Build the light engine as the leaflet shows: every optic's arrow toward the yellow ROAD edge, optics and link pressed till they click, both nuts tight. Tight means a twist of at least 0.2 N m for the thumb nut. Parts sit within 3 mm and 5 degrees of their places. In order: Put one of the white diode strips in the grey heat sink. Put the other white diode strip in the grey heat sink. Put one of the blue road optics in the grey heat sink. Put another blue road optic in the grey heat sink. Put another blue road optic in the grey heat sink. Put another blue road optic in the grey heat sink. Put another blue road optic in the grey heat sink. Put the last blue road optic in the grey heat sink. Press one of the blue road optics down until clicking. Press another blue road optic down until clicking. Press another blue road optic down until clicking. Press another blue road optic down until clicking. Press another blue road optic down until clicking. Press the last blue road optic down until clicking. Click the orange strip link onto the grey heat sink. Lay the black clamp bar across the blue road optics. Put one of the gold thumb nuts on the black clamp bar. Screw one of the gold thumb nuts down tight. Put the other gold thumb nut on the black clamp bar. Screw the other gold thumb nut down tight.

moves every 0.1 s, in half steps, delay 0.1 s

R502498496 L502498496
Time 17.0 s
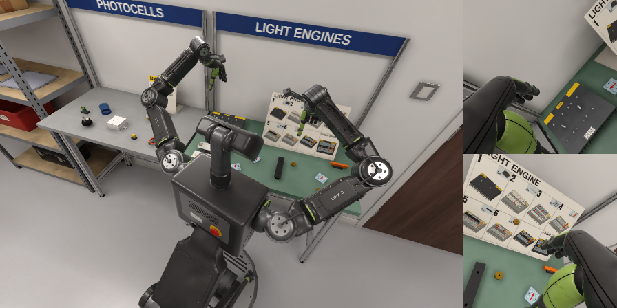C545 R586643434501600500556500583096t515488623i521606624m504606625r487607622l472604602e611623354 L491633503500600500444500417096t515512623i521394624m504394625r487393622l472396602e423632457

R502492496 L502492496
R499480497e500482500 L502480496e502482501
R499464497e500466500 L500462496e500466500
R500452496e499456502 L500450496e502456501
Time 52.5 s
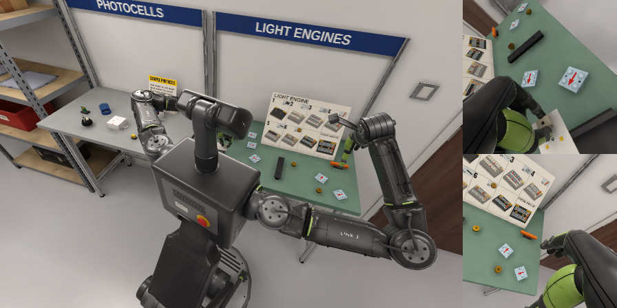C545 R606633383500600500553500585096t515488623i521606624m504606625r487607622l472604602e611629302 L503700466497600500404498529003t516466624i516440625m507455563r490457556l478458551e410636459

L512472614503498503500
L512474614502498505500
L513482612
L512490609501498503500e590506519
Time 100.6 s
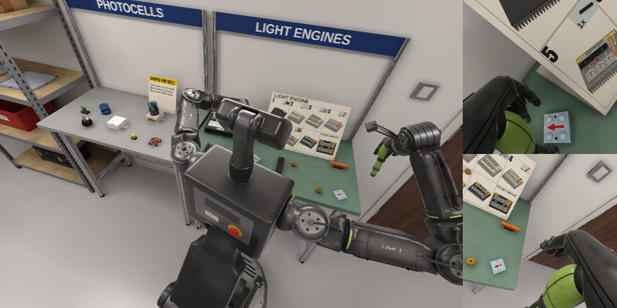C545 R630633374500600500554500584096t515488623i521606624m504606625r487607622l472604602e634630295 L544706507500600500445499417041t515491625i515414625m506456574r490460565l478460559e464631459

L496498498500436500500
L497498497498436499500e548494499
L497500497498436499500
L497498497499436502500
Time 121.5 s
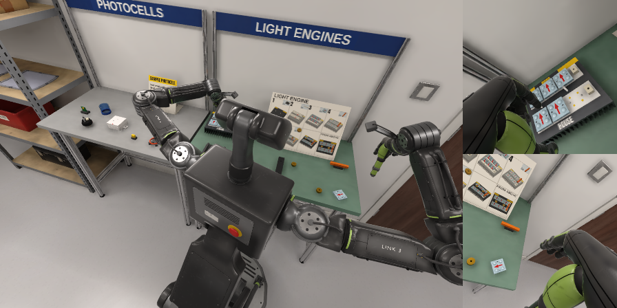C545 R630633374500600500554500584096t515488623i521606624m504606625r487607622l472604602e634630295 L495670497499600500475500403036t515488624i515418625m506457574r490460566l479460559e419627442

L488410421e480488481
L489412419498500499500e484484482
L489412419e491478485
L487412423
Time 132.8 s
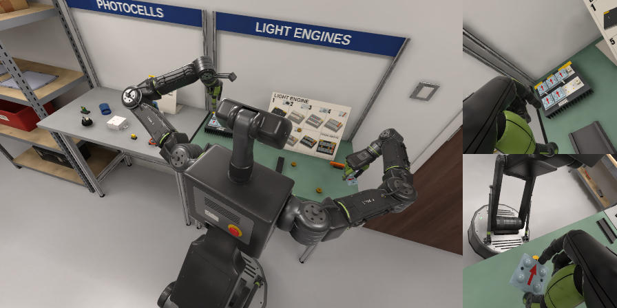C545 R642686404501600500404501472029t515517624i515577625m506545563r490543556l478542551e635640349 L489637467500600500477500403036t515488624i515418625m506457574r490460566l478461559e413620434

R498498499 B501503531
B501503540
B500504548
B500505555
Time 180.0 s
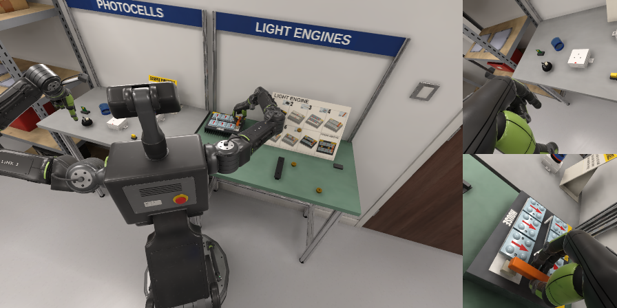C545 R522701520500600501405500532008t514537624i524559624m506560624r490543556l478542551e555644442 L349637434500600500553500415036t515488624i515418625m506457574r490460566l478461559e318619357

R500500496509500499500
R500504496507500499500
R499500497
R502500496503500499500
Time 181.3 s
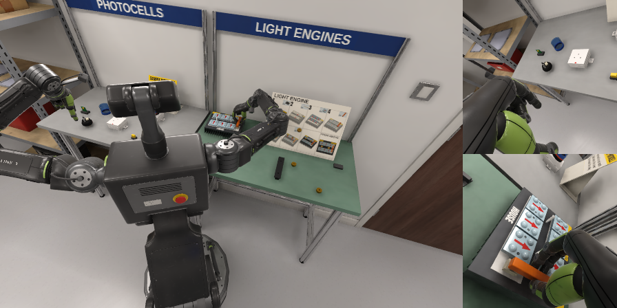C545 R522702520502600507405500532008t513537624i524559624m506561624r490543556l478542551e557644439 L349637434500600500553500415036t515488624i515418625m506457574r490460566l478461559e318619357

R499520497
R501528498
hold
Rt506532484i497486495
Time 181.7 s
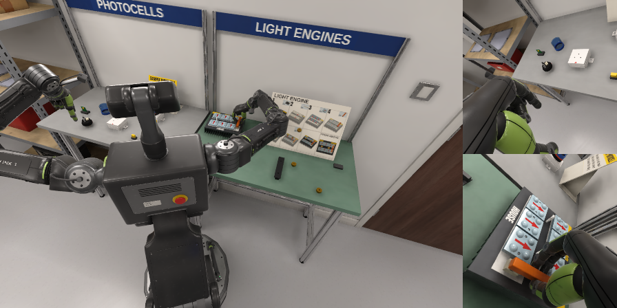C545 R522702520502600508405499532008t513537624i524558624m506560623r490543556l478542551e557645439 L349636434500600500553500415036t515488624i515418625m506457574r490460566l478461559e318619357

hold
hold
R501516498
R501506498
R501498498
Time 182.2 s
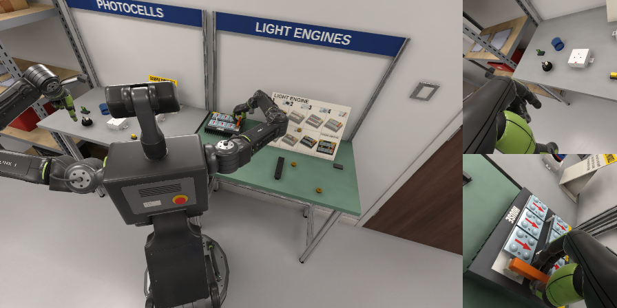C545 R522702520502600508405499532008t513536624i523558624m506560623r490543556l478542551e557645439 L349637434500600500553500415036t515488624i515418625m506457574r490460566l478461559e318619357

R501492498
R501490498
hold
hold
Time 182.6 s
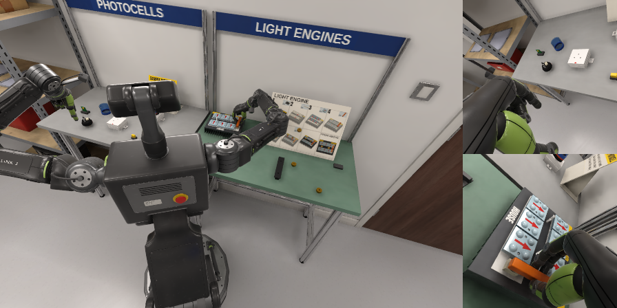C545 R522702520502600507405500532008t513537624i523559625m506560624r490543556l478542551e557645439 L349637435500600500553500415036t515488624i515418625m506457574r490460566l478461559e318619357

R499494497
R499498497t504525489i498488495m499489495
Rt501509498i499496499m500496499
R501498498t500499500i500501500m500501500
Rt500497500i500503500m500503500
Rt500496499i500505500m500505500
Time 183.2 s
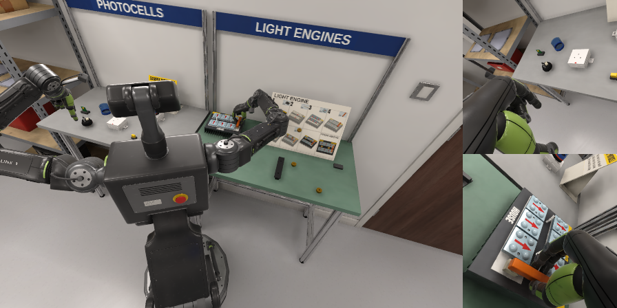C545 R522702520502600507405499532010t513535624i523560625m506561624r490543556l478542551e557645439 L349637434500600500553500415036t515488624i515418625m506457574r490460566l478461559e318619357

Rt501492499i500508500m500507500r500498503l501498502
Rt502493501i501506501m500506501r500499503l500499503
Rt502495501i501502501m500501501r500498506l501498505
R499496497r500499503l500499503
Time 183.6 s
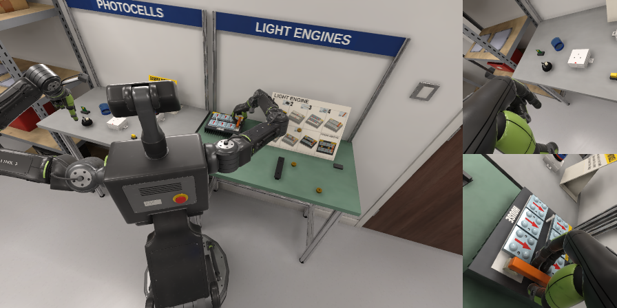C545 R523702520502600507405500532025t514528624i523567625m506568624r490542558l478540553e557645439 L349637435500600500553500415036t515488624i515418625m506457574r490460566l478461559e318619357

R499482497i500499500r500500502l501498503
R501468494r500500502l501499503
R503456477
R507454457r500500502
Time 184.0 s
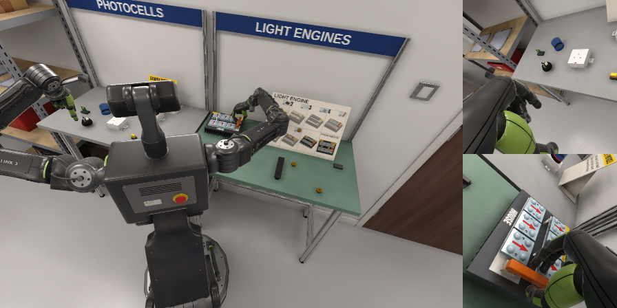C545 R523698519502600507405500532026t515526624i524567626m506567625r490541563l479538558e559643437 L349637435500600500553500415036t515488624i515418625m506457574r490460566l478461559e318619357

R512466446r500500502l500500501
R512480446
R506492466
Rr500499501l500501501
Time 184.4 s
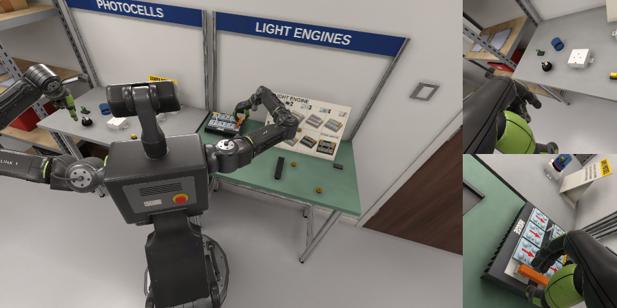C545 R525692509503600508405500532026t515526624i524567626m506567625r490541565l479538559e566641430 L349636434500600500553500415036t515488624i515418625m506457574r490460566l478461559e318619357

hold
hold
B500500499
B500501492
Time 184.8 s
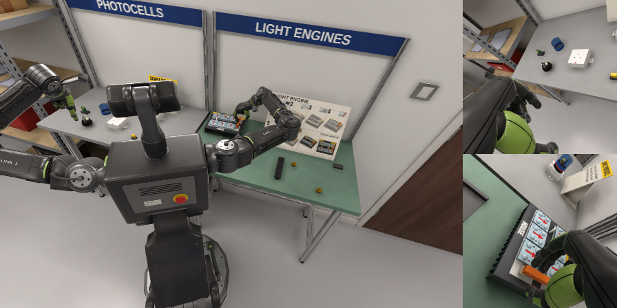C545 R525692508502600507405500532026t515526624i524567626m506567625r490540566l478539560e566641429 L349637435500600500553500415036t515488624i515418625m506457574r490460566l478461559e318619357

R502496496 B501504480
B502507465
B502509452
B503510442
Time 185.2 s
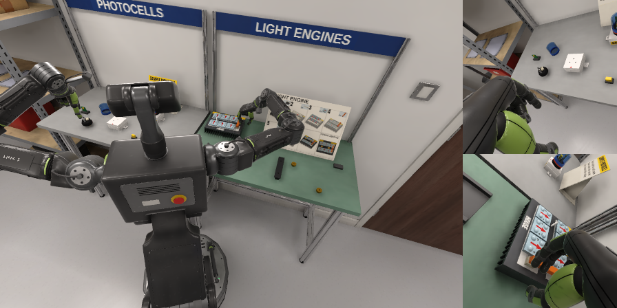C545 R532692504503600507407500537026t515526624i524567626m506567625r490540566l478539560e569641422 L352636440500600500548500412036t515488624i515418625m506457574r490460566l478461559e317619365

B504512434
B504513429
B504513427
B504512429
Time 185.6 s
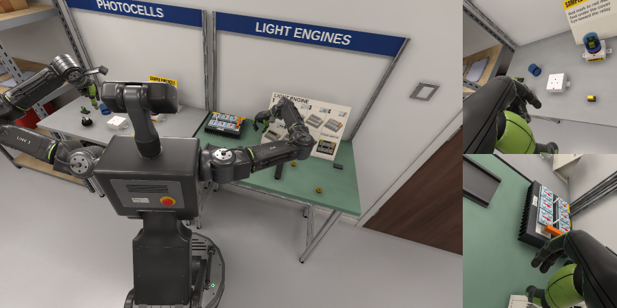C545 R556692483504600506418500557026t515526624i524567626m506567625r490540566l478539560e574641391 L366637461500600500527500404036t515488624i515418625m506457574r490460566l478461559e315619399

B503511434
B502510442
B502509453
B502507465
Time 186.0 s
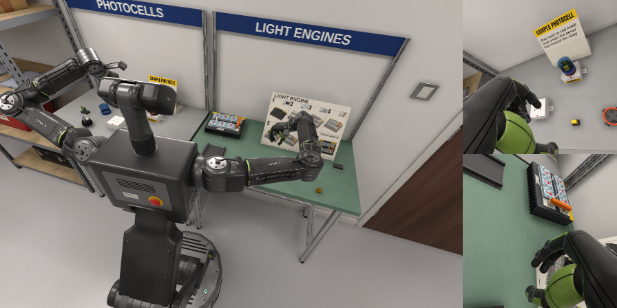C545 R572692461505600505430500572026t515526624i524567626m506567625r490540566l478539560e572641369 L382637476500600500508500400036t515488624i515418625m506457574r490460566l478461559e320619423

B501504479
hold
hold
hold
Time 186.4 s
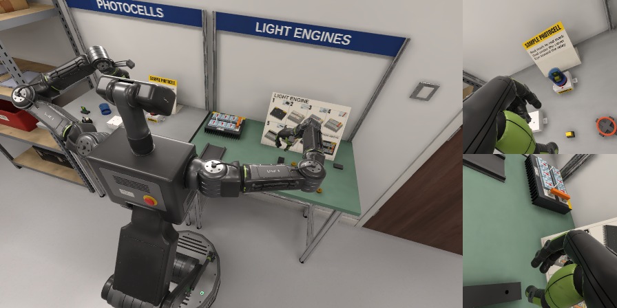C545 R575692454506600505434500575026t515526624i524567626m506567625r490540566l478539560e572641364 L386637479500600500503500400036t515488624i515418625m506457574r490460566l478461559e321619428

hold
hold
R500514489497482501500t500498500i500502500m500502500
R501532477497462503500t500490500i500511500m500511500
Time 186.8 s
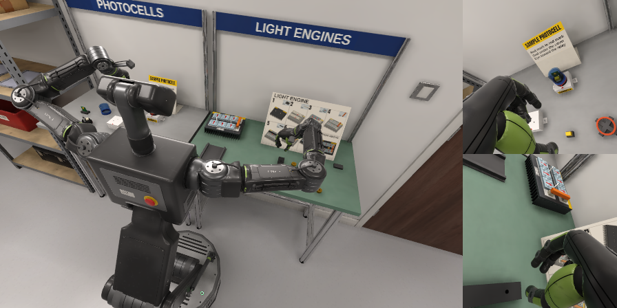C545 R576692454506600505433500574026t515526624i524567626m506567625r490540566l478539560e572642366 L386637479500600500503500400036t515488624i515418625m506457574r490460566l478461559e321619427

R504544471494450504500t500490500
R504548469494446504500
R503542473494450504500
R501534477495458502500
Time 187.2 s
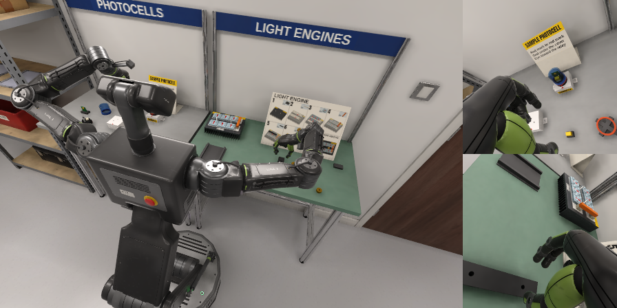C545 R577702448501600502410500544046t515517624i524577626m506577625r490540566l478539560e570646374 L386637479500600500503500400036t515488624i515418625m506457574r490460566l478461559e321619427

R499518487496476500500
R499504493
hold
hold
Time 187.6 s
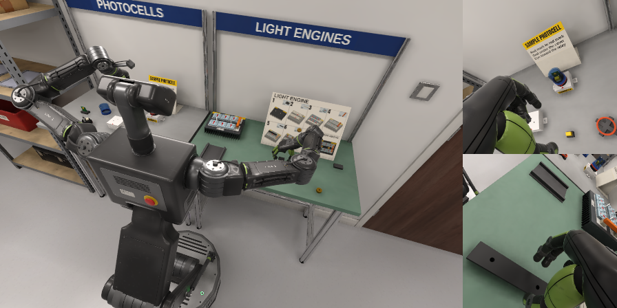C545 R577706446500600500405500530047t515516624i524578626m506578625r490540566l478539560e569647377 L386637479500600500503500400036t515488624i515418625m506457574r490460566l478461559e321619427

R496502490500500500500
R493508482501500503500
R492508477
R492510477
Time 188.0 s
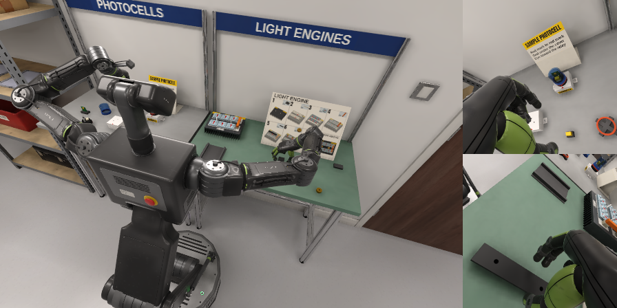C545 R576707443499600500405499530047t515516624i524578626m506578625r490540566l478539560e570648373 L386637479500600500503500400036t515488624i515418625m506457574r490460566l478461559e321619427

R496518485
R498528495
R498526499e498504506
R498518499e498500504
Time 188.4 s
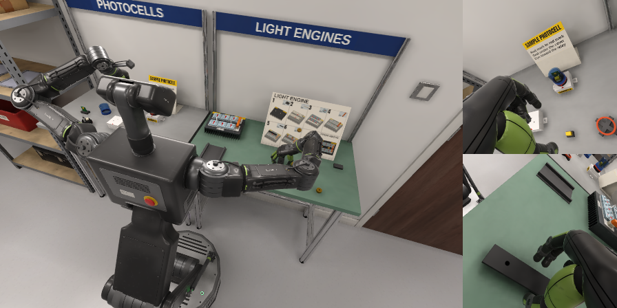C545 R575712441499600500405499530047t515516624i524578626m506578625r490540566l478539560e570649372 L386637479500600500503500400036t515488624i515418625m506457574r490460566l478461559e321619428

R498508499
hold
hold
hold
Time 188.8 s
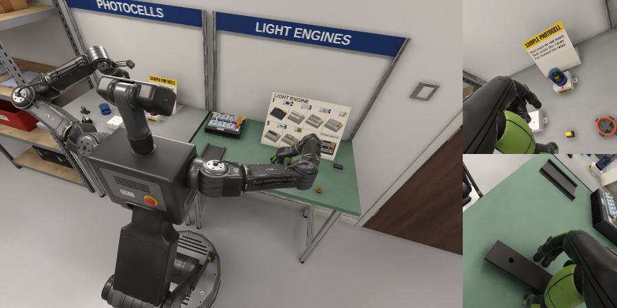C545 R575714441499600500405499530047t515516624i524578626m506578625r490540566l478539560e570649372 L386637479500600500503500400036t515488624i515418625m506457574r490460566l478461559e321619427

hold
R497498501t500506500i500495500m500495500
hold
Rt500506500i500494500m500495500
Rt500505500i500494500m500495500
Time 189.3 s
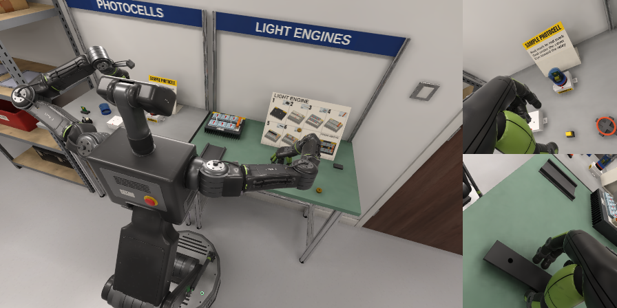C545 R575714441499600500405499530038t515521624i524573626m506573625r490540566l478539560e570649373 L386637479500600500503500400036t515488624i515418625m506457574r490460566l478461559e321619427

Rt500504500i500494500m500495500
Rt500504500i500494500m500495500
Rt500499500i500499500m500495500
Rt500506499i499496499m500498499l501500499
Rt501514497i499494498m500496498r500500497l501500497
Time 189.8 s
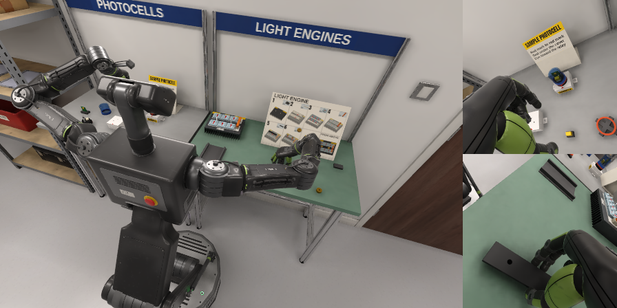C545 R575714441499600500405499530031t515522625i524568626m506568626r490540566l478539560e570649373 L386637479500600500503500400036t515488624i515418625m506457574r490460566l478461559e321619427

Rt502520495i499492498m500494497
R501494498i499492498r500500497
R498484499i499490497m500492497r500500497l501500497
R498472499
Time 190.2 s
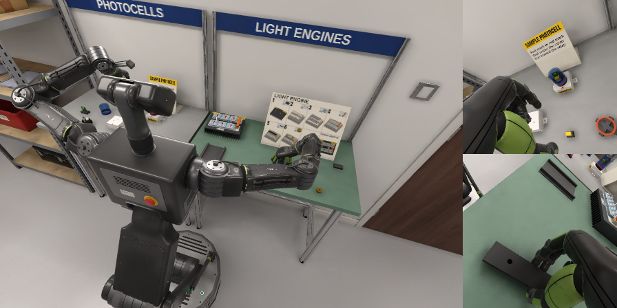C545 R575713441499600500405499531028t515525624i524568626m506568625r490540562l479539557e570649373 L386637479500600500503500400036t515488624i515418625m506457574r490460566l478461559e321619427

R498462499r500500497
R498462499i499491498r500501497l500500498
R499474497
R499490497r500501497l500500498
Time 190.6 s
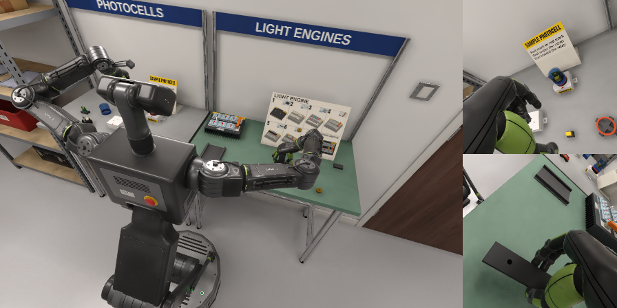C545 R575707442499600500405499530028t515525624i524568625m507568625r490540559l479540554e570647372 L386637479500600500503500400036t515488624i515418625m506457574r490460566l478461559e321619427

hold
hold
R485482515500508500500r500501499l500501499
R468466534500518500500
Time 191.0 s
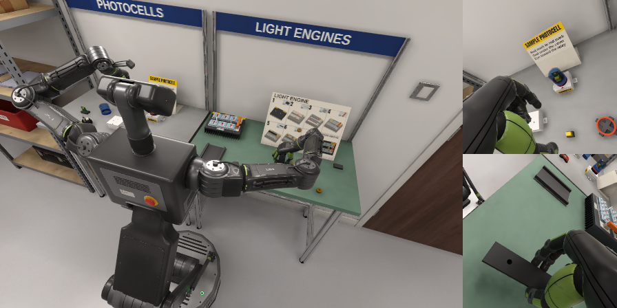C545 R575706442499600500405499531028t515525624i524568625m507568625r490541557l479539552e570647371 L386637479500600500503500400036t515488624i515418625m506457574r490460566l478461559e321619427

R447466558500530500500
R430476577500540500500r499501499l500501499e497488516
R423480584502544501500
R422480586502544501500
